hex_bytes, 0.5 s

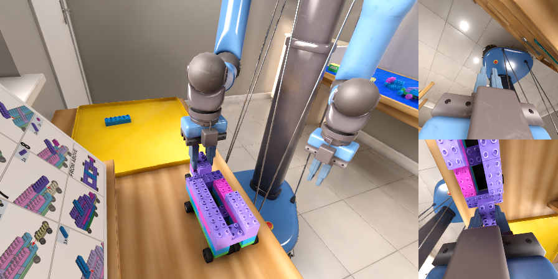R 6 355 414, 0 100 0, -93 0 -37, 31. L 305 378 402, 0 100 0, -73 0 69, 12. Base. Camera 472, 4 57 82, 100 -7 0

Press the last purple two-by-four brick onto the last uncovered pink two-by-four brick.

AB76208017FC7F47D7FF4800800800800800800E01800800800
